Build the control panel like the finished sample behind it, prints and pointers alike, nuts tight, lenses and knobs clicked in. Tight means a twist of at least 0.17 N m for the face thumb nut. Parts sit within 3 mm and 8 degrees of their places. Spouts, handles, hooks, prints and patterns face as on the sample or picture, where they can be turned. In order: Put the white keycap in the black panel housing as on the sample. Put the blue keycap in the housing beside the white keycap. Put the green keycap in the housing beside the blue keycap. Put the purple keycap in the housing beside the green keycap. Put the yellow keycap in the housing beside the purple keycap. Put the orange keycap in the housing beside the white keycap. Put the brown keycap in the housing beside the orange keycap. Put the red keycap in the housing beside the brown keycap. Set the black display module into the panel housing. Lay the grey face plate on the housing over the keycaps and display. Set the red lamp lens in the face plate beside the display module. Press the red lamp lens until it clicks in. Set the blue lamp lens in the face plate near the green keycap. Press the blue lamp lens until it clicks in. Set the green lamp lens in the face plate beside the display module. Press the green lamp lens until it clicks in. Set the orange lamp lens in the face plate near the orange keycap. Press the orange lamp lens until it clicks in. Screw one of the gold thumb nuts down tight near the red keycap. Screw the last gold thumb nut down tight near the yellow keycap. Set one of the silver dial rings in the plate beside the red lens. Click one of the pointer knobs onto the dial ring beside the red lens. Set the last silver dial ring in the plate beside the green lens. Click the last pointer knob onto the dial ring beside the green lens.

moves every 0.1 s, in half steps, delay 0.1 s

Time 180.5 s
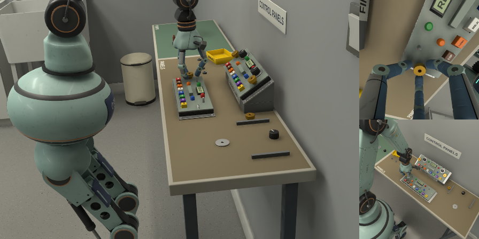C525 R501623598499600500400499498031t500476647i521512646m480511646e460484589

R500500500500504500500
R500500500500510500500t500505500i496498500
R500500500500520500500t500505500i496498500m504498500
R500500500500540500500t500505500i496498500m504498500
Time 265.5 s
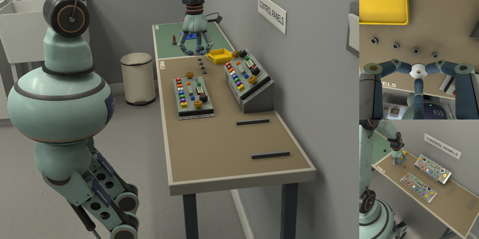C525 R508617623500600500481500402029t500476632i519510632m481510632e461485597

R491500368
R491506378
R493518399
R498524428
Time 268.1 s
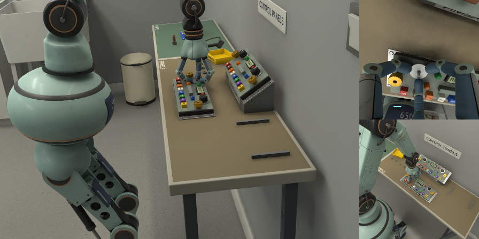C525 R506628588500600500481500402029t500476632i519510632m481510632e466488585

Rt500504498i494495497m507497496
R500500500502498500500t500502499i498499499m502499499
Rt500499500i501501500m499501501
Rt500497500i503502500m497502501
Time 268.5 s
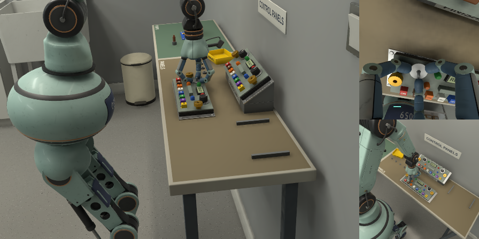C525 R506628588500600500482500402029t500476632i519510632m481510632e466488585

Rt500494500i505503500m495503500
R500492502t500492501i509506501m491505501
R501480504
R501464515498498500500t500497501m495503501
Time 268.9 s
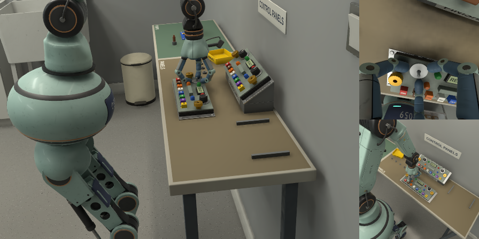C525 R506626588500600500482500402043t500469633i526514633m475514633e465487585

R502452531498492500500t500499501
R506462564500484500500
R509480598500474502500
R513494623500470502500
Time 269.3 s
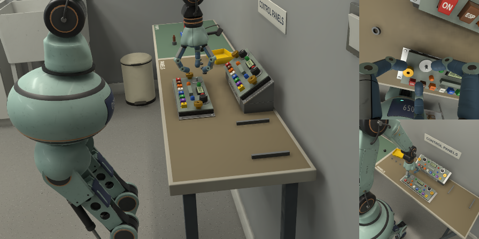C525 R507618598500600500491500400049t500467634i529516633m472516633e460484590

R514498635502466500500
R511500639502464500500
R511500641502464500500
R513500641502466500500
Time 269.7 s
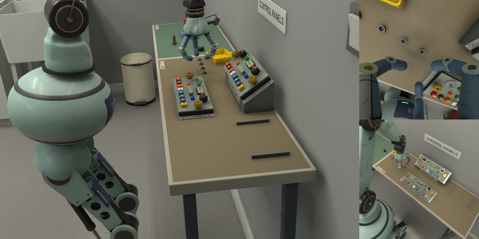C525 R509618627499600499517499401049t500467634i529516633m472516633e462488603

R513500639502466500500
R513502639502464500500
R513502639502464500500
R514504635502466498500
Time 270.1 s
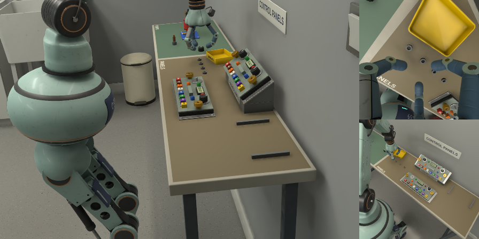C525 R512618658499600498542499409049t500467634i529516633m472516633e465497618

R513508633502466498500
R510520616502470500500
R508532593502476500500
R506530560502484500500
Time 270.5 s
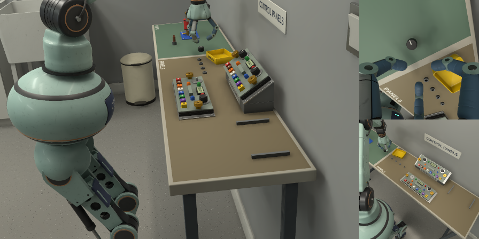C525 R514621684500600498562499422049t500467634i529516633m472516633e468510633

R504520531
R502508509502498498500
hold
hold
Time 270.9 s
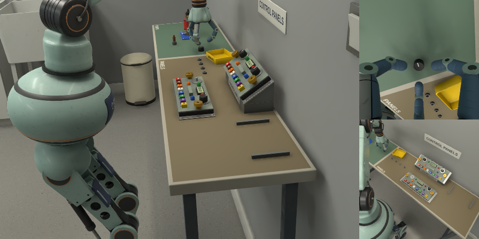C525 R515624690500600499566499425049t500467634i529516633m472516633e469513635

hold
R500510500t500505498i495498499m504498499
R500520500
R500526498500498500500t500504499
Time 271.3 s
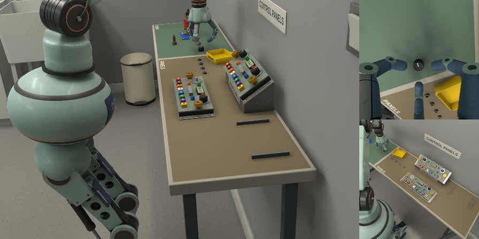C525 R515626690500600499566500425045t500469633i527516633m473515633e469514636

R500526498i496497500m505497500
R498524500i496497500
R498516500t500507500i496497500m504498500
R500506500t500506500i496498500m505497500
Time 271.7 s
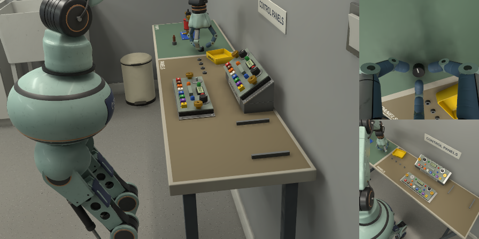C525 R514631690500600499567500426036t500472633i522512633m478512633e470517637

Ri496498500m505497500
Rt500503500i496498500m505497500
Rt500503500i496498500m505497500
Rt500503500i496498500m505497500
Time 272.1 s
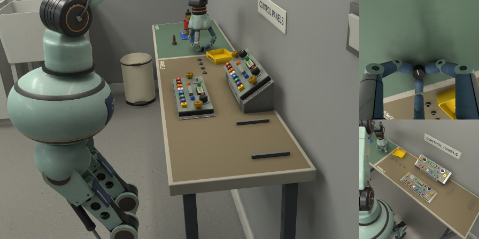C525 R515631690500600499567500426024t500478633i518510633m484509633e470517637

Rt500504500i496498500m505497500
Rt500500499i498499499m502499498
R500502500t500503497i495497496m505497495
Rt500505496i492495494m508496493
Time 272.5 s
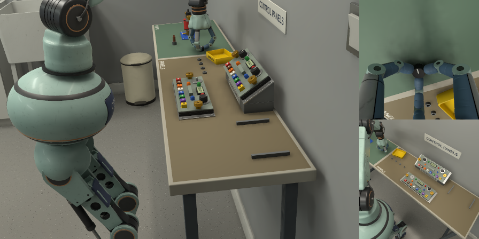C525 R514631690500600499567500426020t500480633i516509633m486508633e470517637

R500500500t500506496i491495494m509495494
R500494500m508496495
R500490500i492496495
R500482500
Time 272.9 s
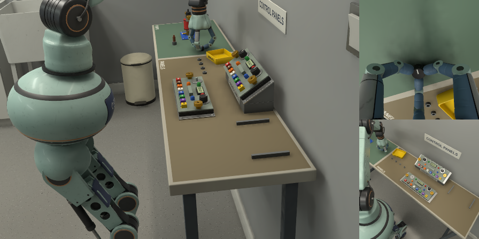C525 R515631690500600499567500426018t500481631i515509632m487507632e470516637

R500478500t500505498
R500480500
R500486500
R500492500
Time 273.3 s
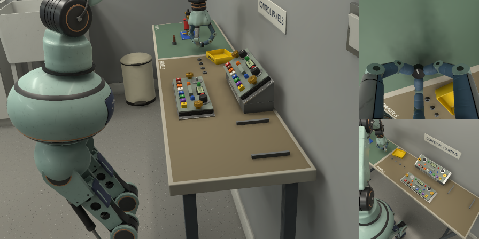C525 R515627690500600500567500426018t500480632i515509632m487507632e469514636

R500496500
hold
hold
R499492494500502500500
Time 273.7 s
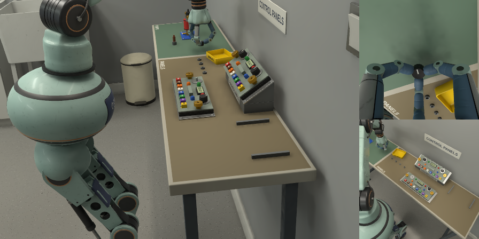C525 R514626690500600499567500426018t500480632i515509632m487507632e469514636

R499480484500506500500
R496464456500516500500
R494454429500528500500
R491462402500540500500i493495495m507496496
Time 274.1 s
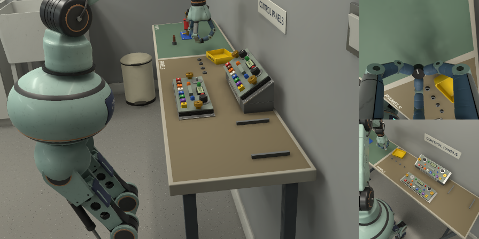C525 R514619681500600500558500418018t500480632i515509632m487507632e467505629

R490480384500546502500
R489494378500548502500
R490498376498548502500
R488500375498550500500
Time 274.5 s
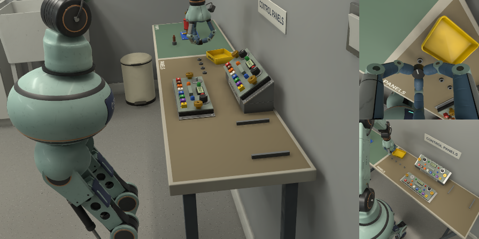C525 R512616655500600500525500403018t500480632i515508631m487507632e464494614

R487500377500550500500
R488500375500548502500
R490500376498548502500
R489500378498550500500
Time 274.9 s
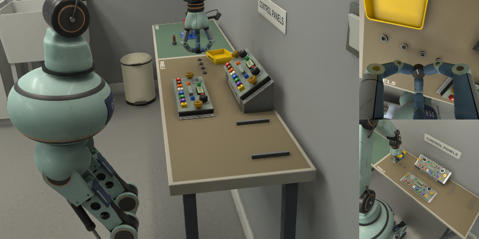C525 R509616628499600501488501401018t500480632i515508631m487507632e461487601

R490500376498550500500
R490500376498548502500
R489502378498548502500
R490512394498542500500
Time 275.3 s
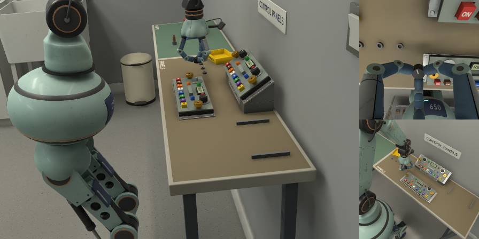C525 R507616601499600501452500412018t500480632i515508631m487507632e458483589

R494522417498532500500
R496524448498520500500
R499518473498510500500
R500510490
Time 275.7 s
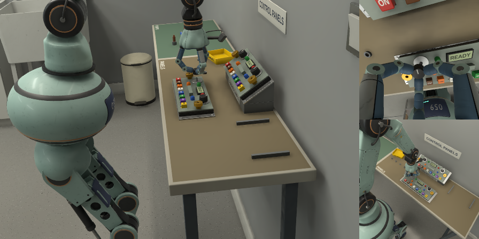C525 R506621588500600501438500422018t500480632i515508631m487507632e461484584

hold
hold
hold
R500504502
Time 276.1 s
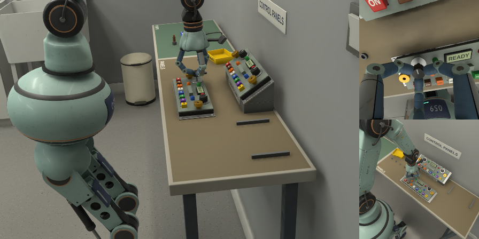C525 R506621588500600500438500422018t500480632i515508631m487507632e461484584

R498510502500502500500t500506496i493494495
R498512502
R500510500
R500508500
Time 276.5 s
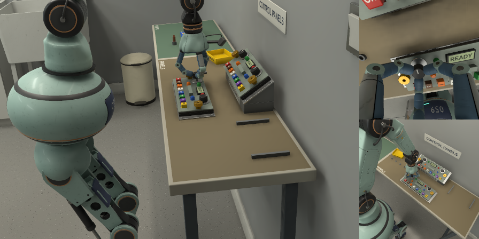C525 R505623588500600500437500422018t500481631i515508631m487507632e463485585

R500510500
R500510500t500504498i495497497m504498498
R500508500
hold
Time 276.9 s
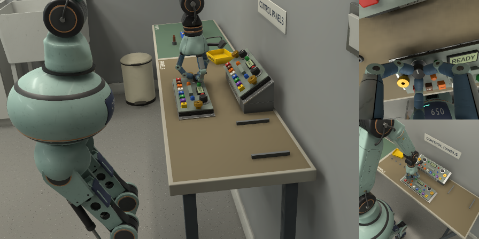C525 R505625588500600500437500422019t500480631i515508631m487507632e464486585

Ri495496497
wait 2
R500502500t500508496i490493493m510494494
R500504500t500513492i483489486m517490487
R500510500t500516490i480488483m520489484
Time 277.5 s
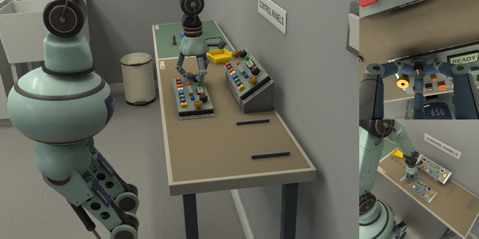C525 R505625588500600500437500422018t500481631i515508631m487507632e464486585

R500516500t500518488i477486480m522487481
R500520500t500520486i475485477m524486477
R500524500t500521485i473485474m527485472
R500526500
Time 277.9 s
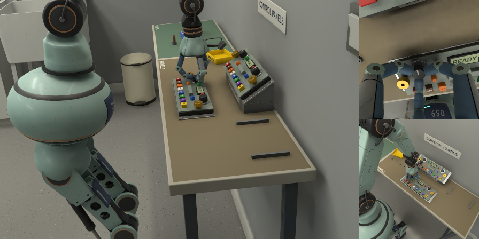C525 R506626588500600500437500422018t500481630i515509630m487508631e465487585

hold
R500518500
R500512500
R500508500
R500504500
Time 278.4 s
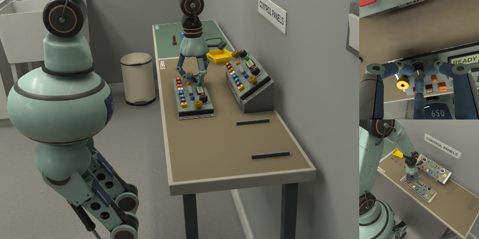C525 R506626588500600500437500422018t500481631i515509631m487508631e465487585

R500504500
hold
hold
R500500500
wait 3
R500502500t500513491i481489485m519489484
R500504500t500502499i496498498m504498498
Rt500498500i501501500m499501500
Rt500496500i503502500m497502500
R500498500t500492500i507504500m491505500
R500486500t500484504i519511509m478512508
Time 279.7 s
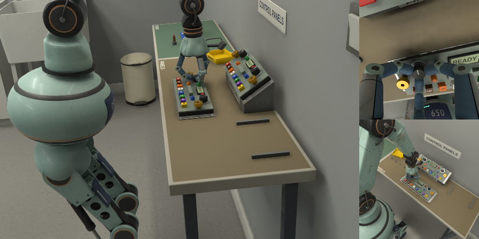C525 R506626588500600500437500422023t500478631i517510631m485509632e465487585

R496458501t500481512i524514514m475514513
R490434500t500477514i519511512m480512512
R472420499i512507507m488507507
R454414495t500492505m495503503
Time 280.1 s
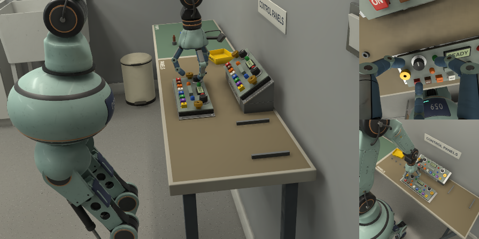C525 R504615588500600500437500422076t500455644i540523644m460523644e453479584

R444422495
R442436497
R458462498
R478482498
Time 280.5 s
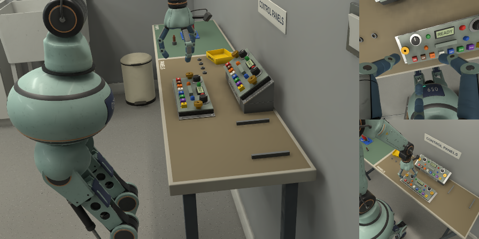C525 R492600587501600500437501422084t500450647i544525646m457525646e433472583

hold
R500500500
hold
hold
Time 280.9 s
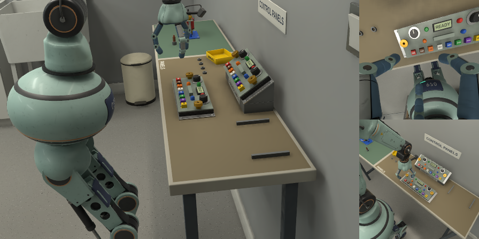C525 R491599587500600500437500422084t500450647i544525646m457525646e432472582

hold
hold
hold
hold
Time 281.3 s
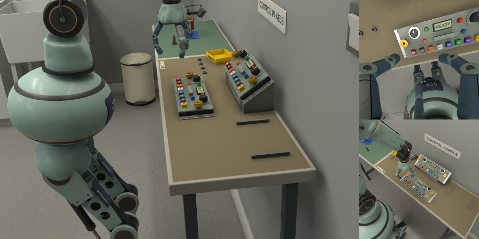C525 R491599587500600500437500422084t500450647i544525646m457525646e432472582

hold
hold
hold
hold
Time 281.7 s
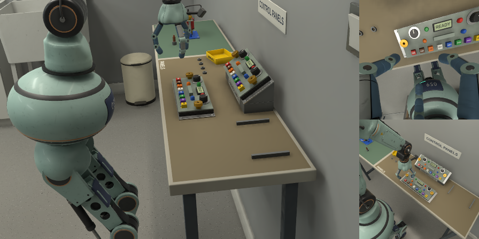C525 R491599587500600500437500422084t500450647i544525646m457525646e432472582

done
